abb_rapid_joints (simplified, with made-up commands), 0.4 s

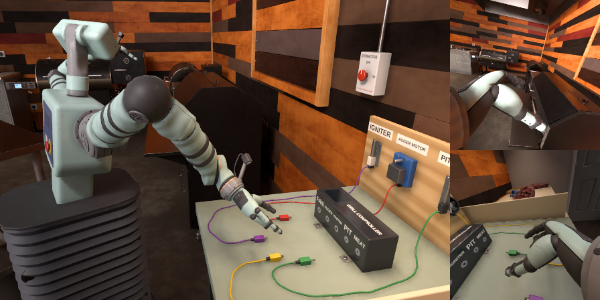R joints 11 121 -43 128 59 -88 -127, 350 -609 99, 70 -42 -58, -54 -84 -5, 48, tips 13 -2 104, 13 80 105, 5 37 62. L joints -18 98 74 129 100 -127 171, 390 457 433, 86 6 -51, -4 -98 -18, 81, tips 13 10 103, 18 -89 104, 3 -89 105. Torso joints 220. Base. Camera -114 -1074 527, 53 77 -35, 83 -56 -1
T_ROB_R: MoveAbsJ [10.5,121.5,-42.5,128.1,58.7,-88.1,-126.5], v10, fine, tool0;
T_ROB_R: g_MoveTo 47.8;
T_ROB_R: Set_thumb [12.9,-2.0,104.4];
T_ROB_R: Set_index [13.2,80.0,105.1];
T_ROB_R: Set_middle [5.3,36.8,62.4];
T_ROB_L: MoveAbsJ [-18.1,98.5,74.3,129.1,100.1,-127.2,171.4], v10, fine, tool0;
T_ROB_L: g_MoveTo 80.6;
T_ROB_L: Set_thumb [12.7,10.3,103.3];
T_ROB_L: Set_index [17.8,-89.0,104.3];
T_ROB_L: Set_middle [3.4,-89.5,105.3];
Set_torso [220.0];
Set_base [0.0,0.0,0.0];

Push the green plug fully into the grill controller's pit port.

T_ROB_R: MoveAbsJ [12.1,103.9,-38.5,116.6,68.1,-108.4,-121.0], v200, fine, tool0;
T_ROB_R: g_MoveTo 19.0;
T_ROB_R: Set_thumb [12.9,18.9,104.5];
T_ROB_R: Set_index [13.2,59.8,105.3];
T_ROB_R: Set_middle [5.4,36.2,62.8];
T_ROB_L: MoveAbsJ [-18.1,98.4,74.3,129.1,100.1,-127.2,171.3], v10, fine, tool0;
Set_base [0.0,0.2,0.0];
